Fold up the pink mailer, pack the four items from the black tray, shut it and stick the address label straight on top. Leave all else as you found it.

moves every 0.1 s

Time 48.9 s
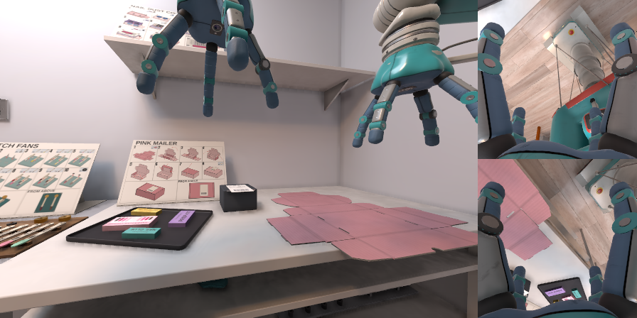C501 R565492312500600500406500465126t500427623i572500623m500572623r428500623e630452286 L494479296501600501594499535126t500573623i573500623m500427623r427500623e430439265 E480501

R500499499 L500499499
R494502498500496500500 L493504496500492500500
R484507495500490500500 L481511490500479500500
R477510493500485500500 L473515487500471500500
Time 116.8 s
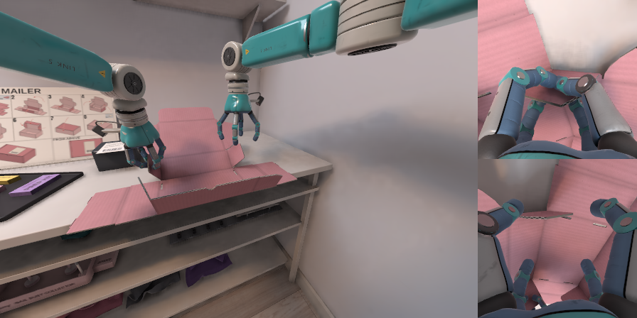C523 R501533375501600499486499401092t500447623i552500623m500553623r447500623e548474322 L437546353497597523420484557006t500501620i508500616m500481619r486500618e427478271 E479523

R500525502
R500520500
R500517499
R500516499
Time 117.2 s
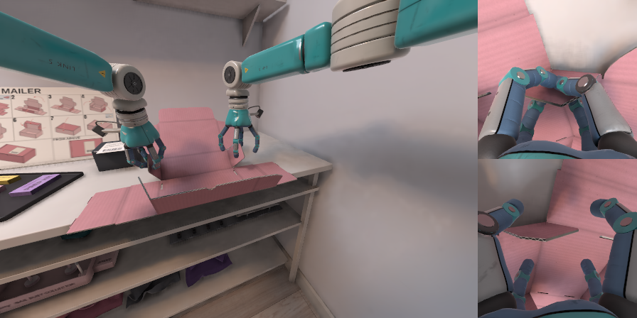C523 R501543375501600499487500401092t500447623i552500623m500553623r447500623e546479321 L437546353497597522420484557006t500501620i508500616m500481619r486500618e427478271 E479523

R500515500
R500514500
R500509499
hold
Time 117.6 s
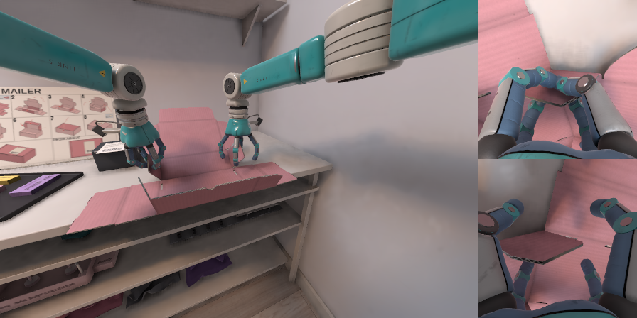C523 R501549375501600499487499401092t500447623i552500623m500553623r447500623e544483320 L437546353497597522420484557006t500501620i508500616m500481619r486500618e427478271 E479523

hold
hold
hold
Rt500510500i491500500m500490500r510500500
Rt500523501i485500501m500486501r515500501
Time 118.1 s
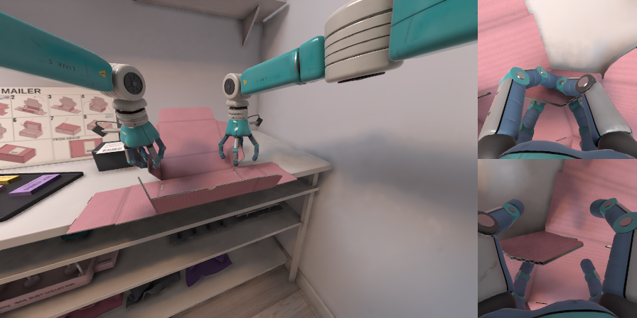C523 R501549375501600500487500401088t500449623i551500623m500551623r449500623e544483320 L437546353497597522420484557006t500501620i508500616m500481619r486500618e427478271 E479523

Rt500513504i493500503m500493503r507500503
Rt500522498i483500498m500483498r517500498
Rt500524494i483500497m500483497r517500497
Rt500525493i483500497m500483497r517500497
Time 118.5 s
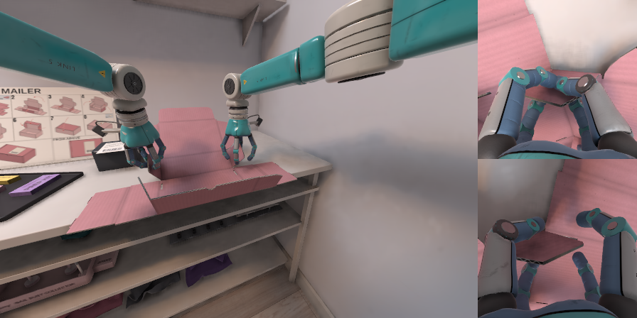C523 R501549375501600500487500401041t500478623i532500623m500533623r468500623e544483320 L437546353497597522420484557006t500501620i508500616m500481619r486500618e427478271 E479523

Rt500521493i484500495m500484495r516500495
Rt500519492i484500494m500485494r516500494
Rt500518490i485500493m500485493r515500493
Rt500517490i487500494m500487494r513500494
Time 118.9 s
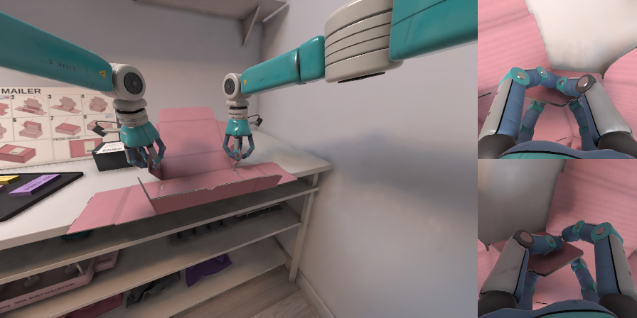C523 R501549375501600500487500401008t500498617i516500618m500519619r483500619e544483320 L437546353497597522420484557006t500501620i508500616m500481619r486500618e427478271 E479523

Rt500516491i488500494m500486492r514500492
Rt500516491i489500494
Rt500517489i489500494m500485492
R501499498502503501500t500517488i489500494 L501501498500499501500
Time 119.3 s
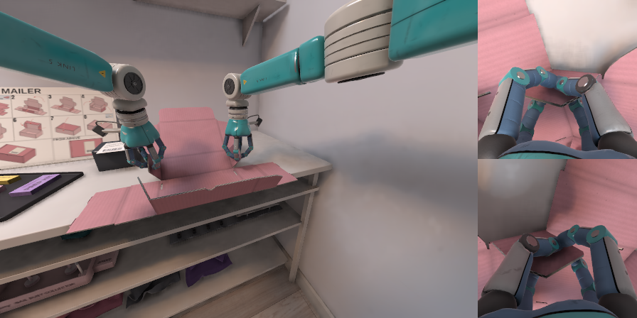C523 R500549375500600499488499401005t500501618i509500616m500520620r484500619e544483320 L437546353497597523420484557006t500501620i508500616m500481619r486500618e427478271 E479523

R500500494505509502500i488500493 L504500495502497501500
R500501490508513502500 L507500492503496501500
R500502487509515502500 L509501489503496501500
R500503487508515502500 L509501489503496501500
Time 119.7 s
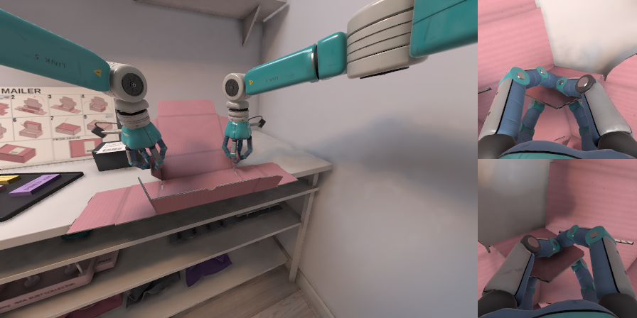C523 R500550372498600510472509404004t500502618i509500616m500520620r484500619e556481323 L439545351495596526417481553005t500501620i508500616m500482619r486500618e421474270 E479523

R499504488508515503500 L508503489503496501500
R497505488508514503500 L507504489503496501500
R496506488508514503500 L507505489502496501500
R495506489507515503500 L507507489502496501500
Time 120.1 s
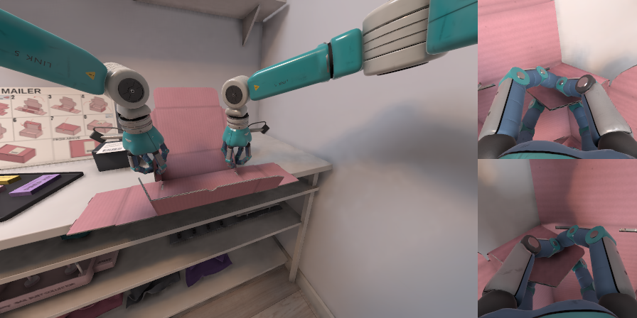C523 R499551368496597523452518414003t500502618i509500616m500519620r484500618e562479324 L442546347492595531415477547004t500500620i508500616m500483618r486500618e418471269 E479523

R492507490507515503500 L507508489503495501500
R490508490508514502500 L506509489503495501500
R488508491508514503500 L505510490502496501500
R489507493505511503500i488500492 L504509492501497500500
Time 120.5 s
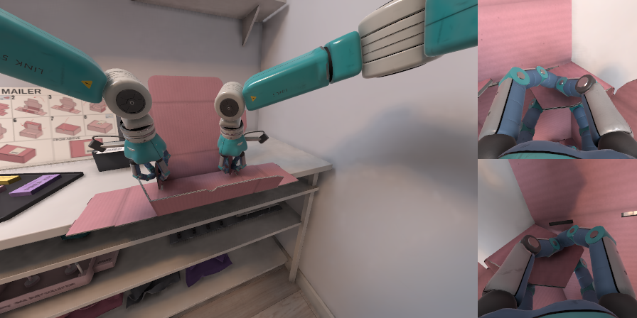C523 R496554365499593536434526430004t500502619i509500616m500520620r485500617e560480324 L444549344488593535412473540004t500500620i508500616m500483618r486500617e417469269 E479523

R492504495502505502500 L503507495500498500500
Rr512500494
Rm500484490
R496501497
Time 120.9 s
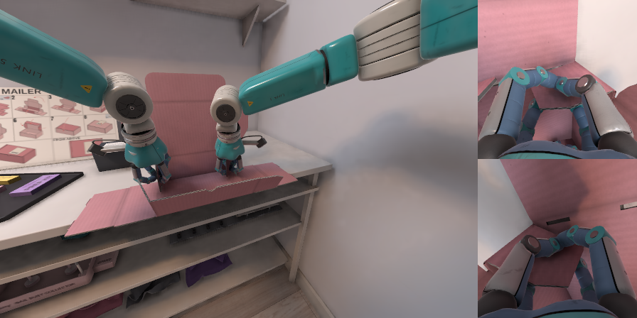C523 R495555365500592539430528435005t500502619i509500616m500520621r485500617e558481324 L445550343487592536412473538004t500500620i508500616m500483619r486500617e417469269 E479523

R493500496 L497502498
R487498495499499500500 L490499497500500500500e494495498
R481496494500499500500 L483497496
R477497493 L479497494
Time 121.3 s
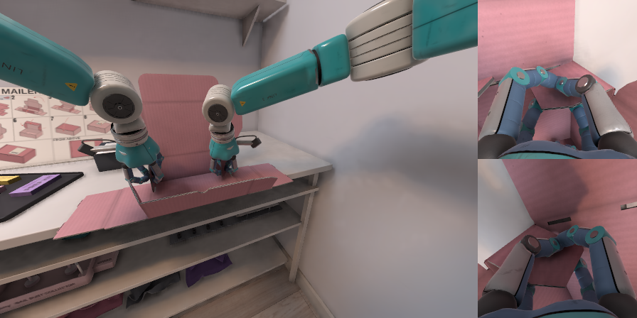C523 R491555363501592539430528435004t500502619i509500616m500519620r485500617e555481323 L441549342487592537412472537004t500500620i508500616m500483618r486500617e414467268 E479523

R476498493 L478499493
R476498493 L478500493
R475499492 L478500493
R475499492 L478500493500499500500
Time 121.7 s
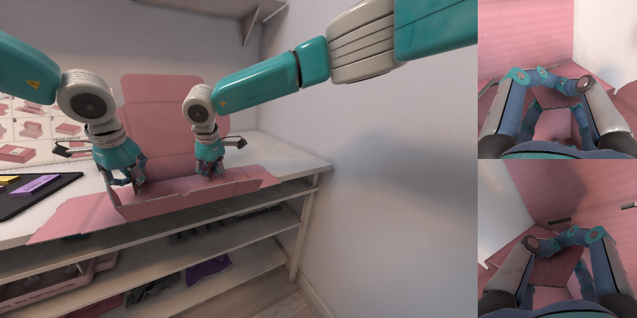C523 R480555361501592539430529435004t500502619i509500616m500519620r485500618e546483320 L430549339487592537411472537004t500500620i508500616m500483618r486500617e407465264 E479523

R476499492 L478500493
R476499492 L478500493
R480499493 L482500494499500500500
L490500497
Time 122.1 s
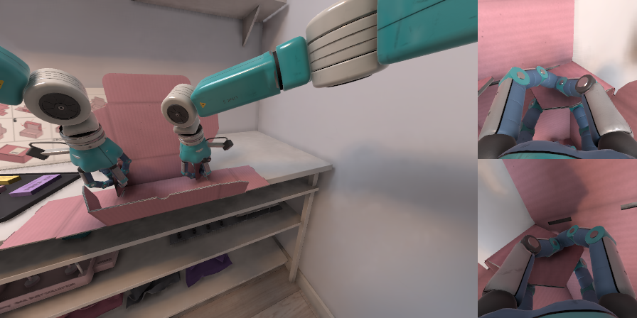C523 R472555358500592539430528435004t500502619i509500616m500519620r485500618e538484317 L422549336486592536411472537004t500500620i508500616m500483618r486500617e401464261 E479523

L498500499
hold
R499499499
R499500499
R499503499
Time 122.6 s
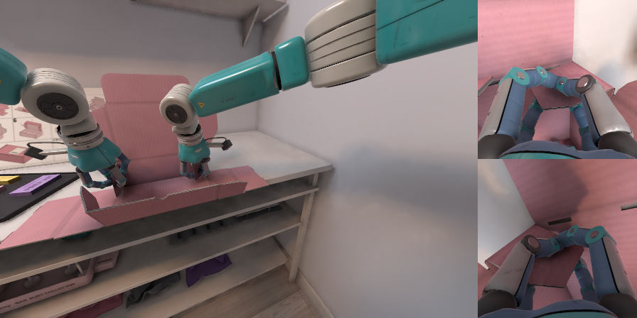C523 R472555358500592539430528434004t500502619i509500616m500519620r485500618e537484317 L421549336486592536411472537004t500500620i508500616m500483618r486500617e400464261 E479523

R499506499
R500508499499499500500
R500509499
R500510499
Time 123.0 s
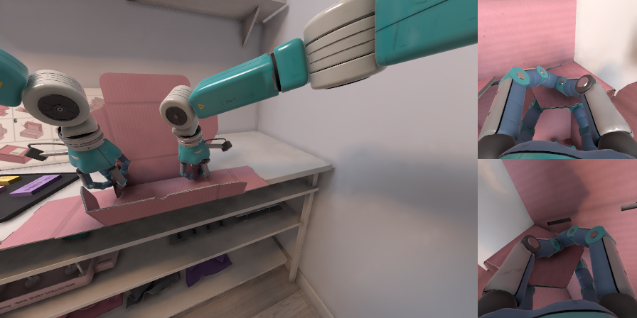C523 R471555359500592540430529434004t500502619i509500616m500520620r485500617e536485317 L421550336486592536411472537004t500500620i508500616m500483619r486500617e400465261 E479523

hold
hold
R500509500
hold
hold
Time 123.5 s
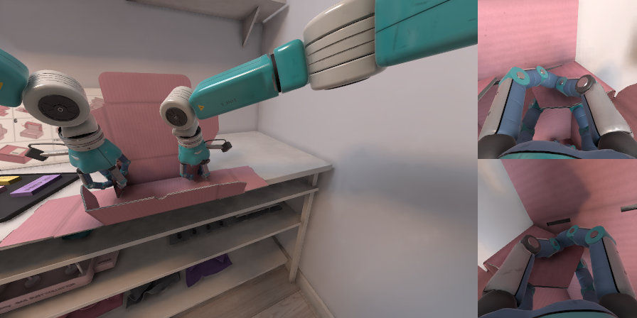C523 R471556359500592540430529435004t500502618i509500616m500520620r485500617e536485317 L421550336486592536411472537004t500500620i508500616m500483619r486500617e400465261 E479523

R500510500 Lt500490494i493500496m500507496r507500497
R500511500 Lt500499500i500500499m500501500r501500500
Lt500502500i502500500m500499500r499500500
Lt500503499i503500500m500497500r497500500
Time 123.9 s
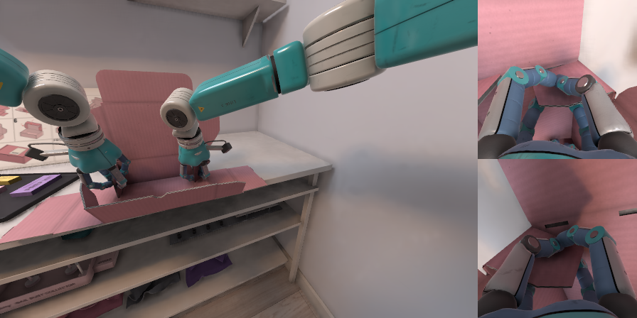C523 R471556359500592540430528435004t500502618i509500616m500520620r485500617e536485317 L421550336486592536411472537008t500503621i510500617m500482619r485500618e400465261 E479523

R501509499 Lt500503499i503500500m500497500r496500500
R501510499 Lt500510500i508500502m500491501r491500502
R501511499 Lt500520501i511500504m500489503r489500504
Lt500521502i509500505
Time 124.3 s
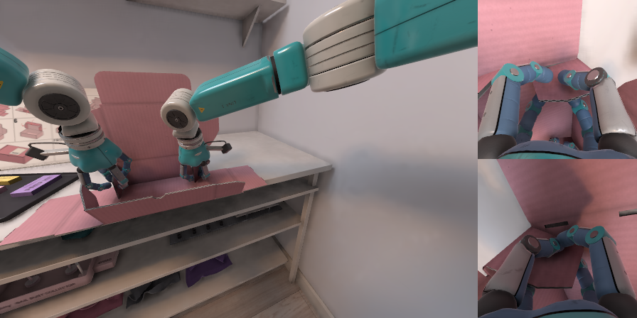C523 R471557359499592540430528434004t500502618i509500616m500520620r485500617e536486317 L422549336486592536411472537027t500514621i518500619m500474620r477500620e400464261 E479523

R501512499 Lt500511501m500497502
Lt500502501i503500502m500501501r500500502
Li502500501m500504501r502500501
Lm500504501r502500501
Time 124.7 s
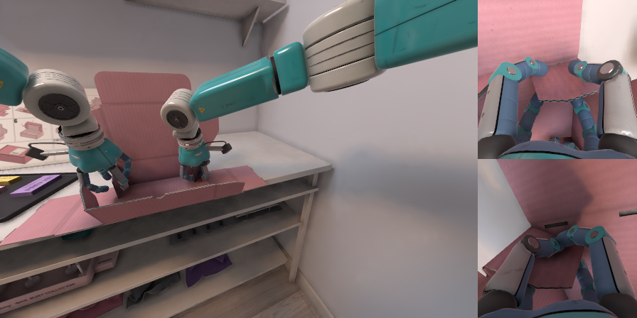C523 R471557359499591540430528434004t500502618i509500616m500520620r485500617e536486317 L422549336486592536411472537040t500525623i523500623m500472623r474500623e400465261 E479523

hold
Li501500500
hold
hold
L500493500
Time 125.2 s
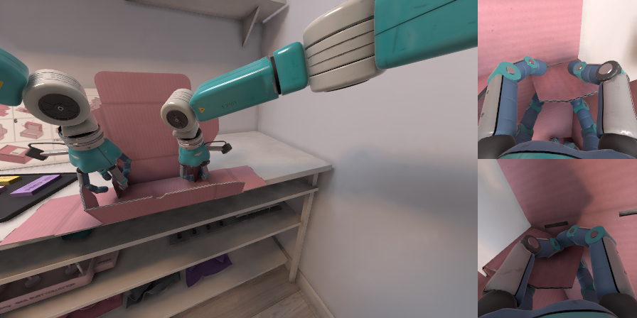C523 R471557359499592540430528434004t500502618i509500616m500520620r485500617e536486317 L422549336486592536411472537037t500524623i524500623m500475623r475500623e400465261 E479523

L501480498
L501469496
L501465496
L503467498501500499500e498477494
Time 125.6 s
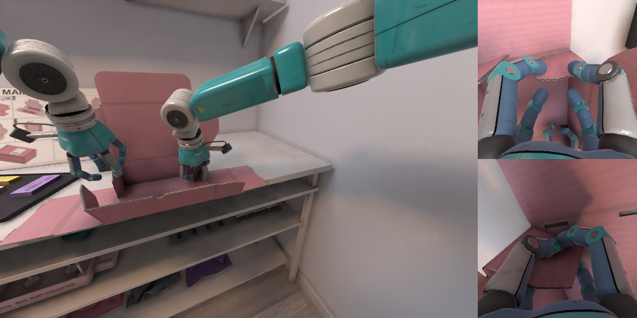C523 R471557359499592540430528435004t500502618i509500616m500520620r485500617e536486317 L422538335486592536411472537036t500524623i525500623m500475623r475500623e398457259 E479523

L507471503504499499500
L512475509507498498500
L518479516511498498500
L521483520513498498500
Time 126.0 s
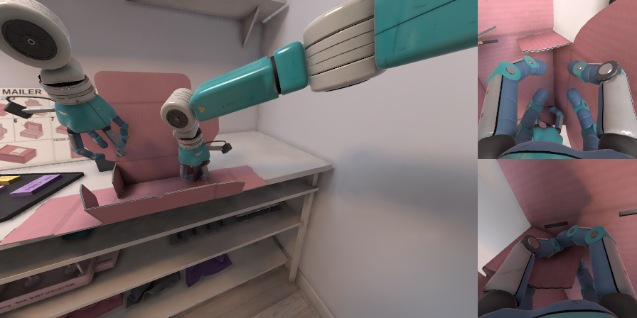C523 R471556359499592540430528434004t500502618i509500616m500520620r485500617e536486317 L426528337487589543410471533036t500524623i525500623m500475623r475500623e399450258 E479523

L522485521514497497500
L516487522512497497500
L505493522
L494498522
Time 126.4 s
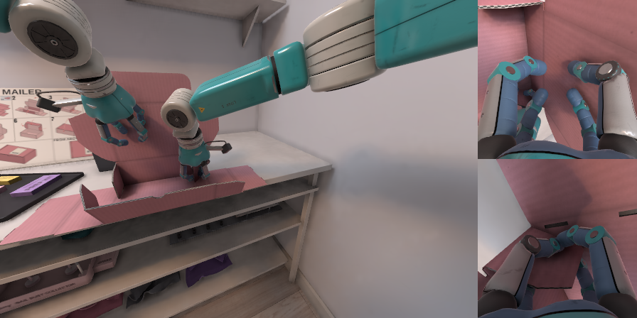C523 R471556359499592540430528434004t500502618i509500616m500520620r485500617e536486317 L434521347488580558408469524036t500524623i525500623m500475623r475500623e404450261 E479523

L491500522
L491500523t500501500
R501512499 L491501523
L492500509499500500500
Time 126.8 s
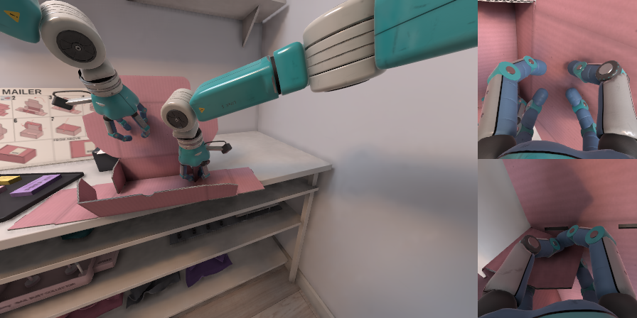C523 R471557359499592540430528434004t500502618i509500616m500520620r485500617e536486317 L430521356488580558408469524037t500525623i525500623m500475623r477500622e407455263 E479523

L494500480494500501500r497500501e490489492
R501512498 L495499457491501501500e481477484
L497499448489501501500e479476481
L497500446488500501500r499500500e481479481
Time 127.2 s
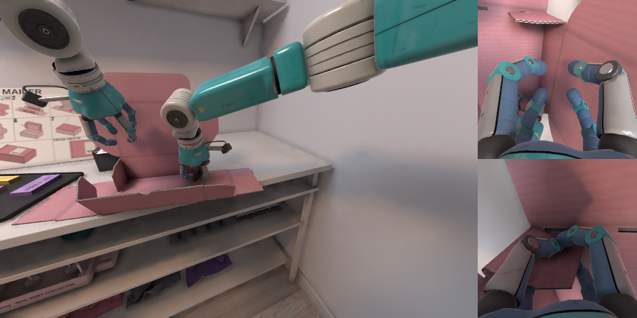C523 R471557359499592540430528434004t500502618i509500616m500520620r485500617e536486317 L428521342488586550409471528037t500525623i525500623m500475623r474500623e400448258 E479523

L498499446488500501500r501500500
L497500446489501501500r501500500
L496501447489501500500
L493504448489500499500
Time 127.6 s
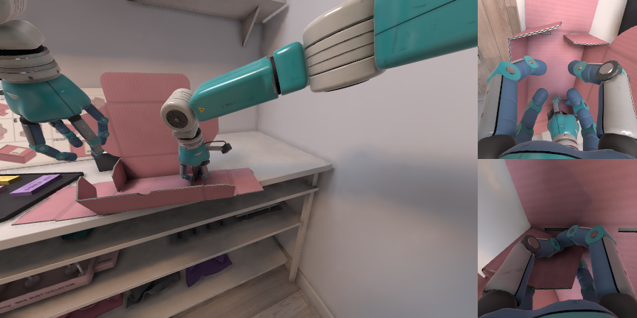C523 R471556359499592540430528434004t500502618i508500616m500520620r485500617e536486317 L428522318488593536409475533037t500525623i525500623m500475623r475500623e393441249 E479523

L488509450490499497500
L484514452490499495500e476500475
L482517453491499494500e476502473
L482516453492498494500
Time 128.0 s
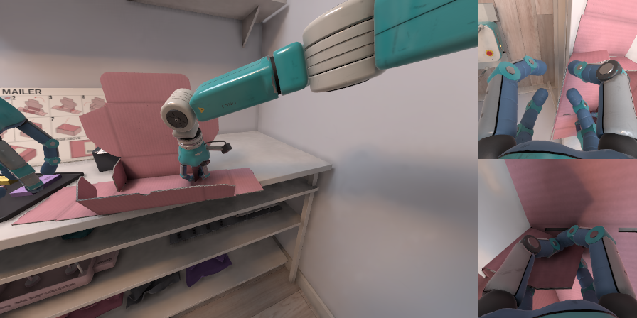C523 R471556359499592540430528434004t500502618i508500616m500520620r485500617e536486317 L422527297493597523408485535037t500525623i525500623m500475623r475500623e383441238 E479523

L483516453492498494500
L482516454491499495500
L482516454491499495500
L486512462493499495500
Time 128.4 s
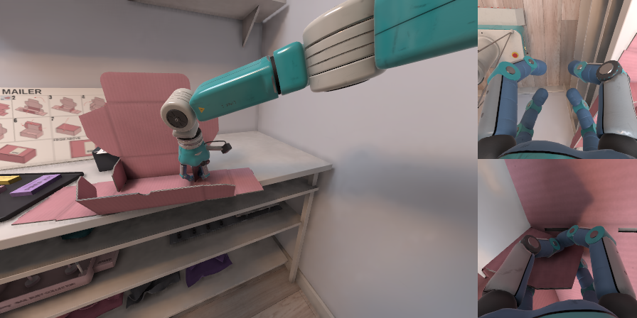C523 R471556359499592540430528434004t500502618i508500616m500520620r485500617e536486317 L415534276501599511406497534037t500525623i525500623m500475623r475500623e373444224 E479523

L493506481
hold
hold
hold
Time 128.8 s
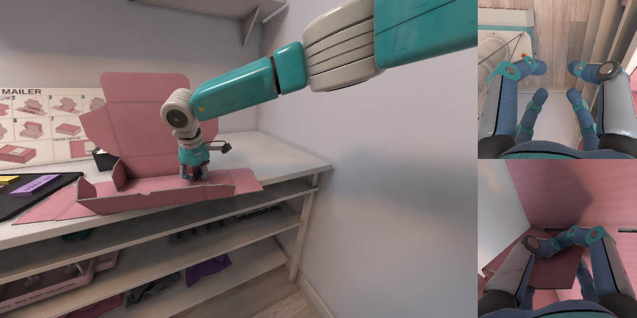C523 R471556359499592540430528434004t500502618i508500616m500520620r485500617e536486317 L413536271503600509406500534037t500525623i525500623m500475623r475500623e371445220 E479523

hold
Lt500494500i493500500m500507500r492500500
Lt500489502i493500501m500507501r486500502
Lt500489501i493500501m500507501r483500502
Lt500489499i493500500m500507500r483500501
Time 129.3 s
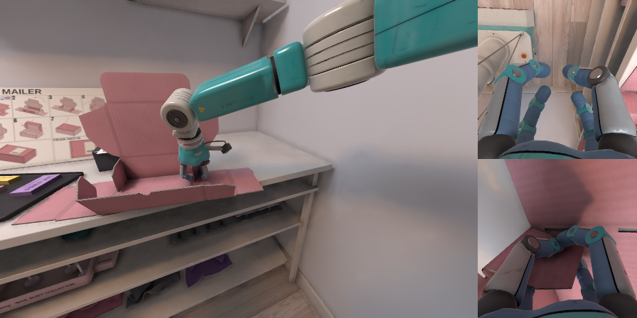C523 R471556359499592540430528434004t500502618i508500616m500520620r485500617e536486317 L413536271503600509406500534022t500515624i519500624m500481624r463500625e371445220 E479523

Lt500493499i493500500m500508500r482500500
Li492500499m500509499r482500499
Lr482500498
Li496500499r482500496
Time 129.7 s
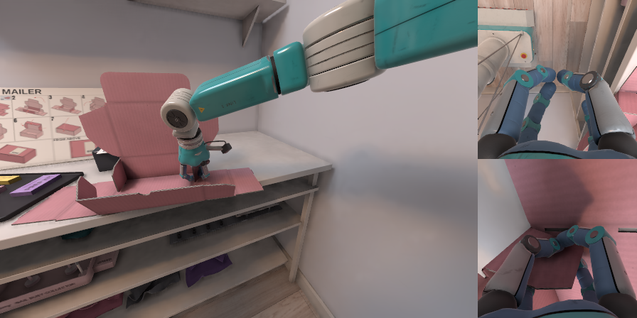C523 R471556359499592540430528434004t500502618i509500616m500520620r485500617e536486317 L413536271503600509406500534006t500509623i511500623m500490624r442500625e371445220 E479523

Lr483500495
Lr483500494
Li499500500r483500492
Lr484500492
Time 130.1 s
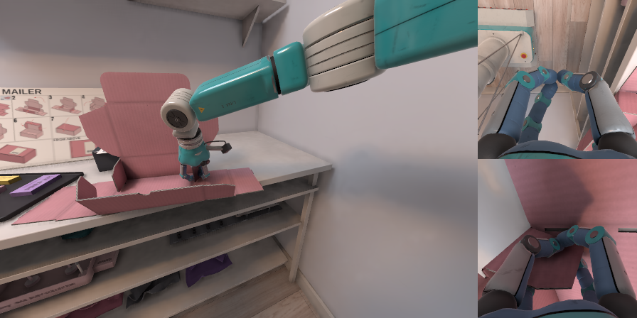C523 R471556359499592540430528434004t500502618i508500616m500520620r485500617e536486317 L413536271503600509406500534004t500509624i509500623m500491623r424500619e371445220 E479523

L499500503r487500493
L494503518502498501500r491500495e504500510
L490506535505497502500r492500495e506504518
R501513499 L487508543507497502500r493500495e507507520
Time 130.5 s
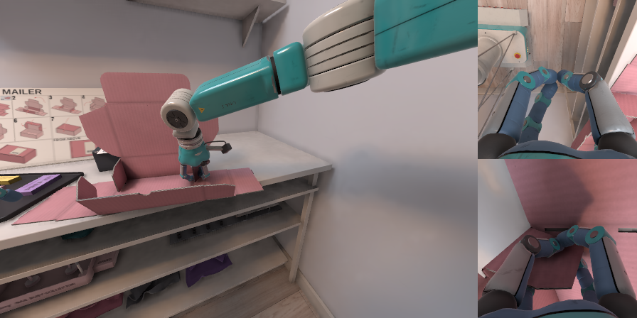C523 R471557359499592540430528434004t500502618i508500616m500520620r485500617e536486317 L411538278501599512405498532004t500509624i509500623m500491623r407500611e372446224 E479523

L487508544507497501500r495500496
L487508543507497501500
L487508544507497502500
L487508544507496502500r499500499
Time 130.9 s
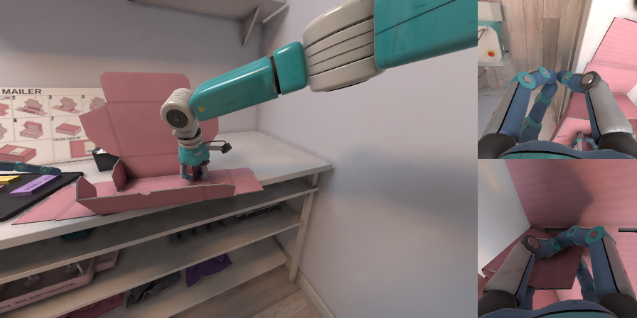C523 R471556359499592540430528434004t500502618i508500616m500520620r485500617e536486317 L405541297498598522404492527004t500509624i509500623m500491623r403500607e375450233 E479523

L488508544507496502500e510512521
L488508543507497502500e511513521
L488508544507497502500e512514521
L487508543507497502500e512517520
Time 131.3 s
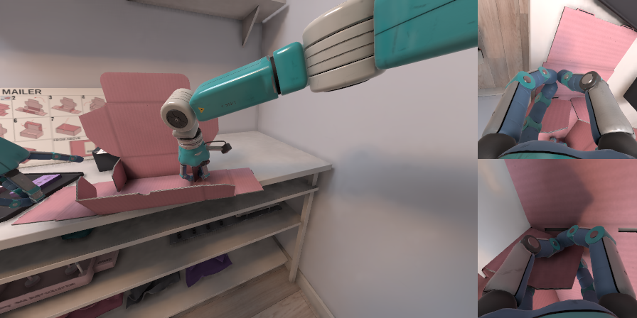C523 R471557359499592540430528434004t500502618i508500616m500520620r485500617e536486317 L400544315494595531403487521004t500509624i509500623m500491623r402500606e380456242 E479523

L487508543507497502500e513517519
L489515536506497501500
L492520529505498501500
L496526516
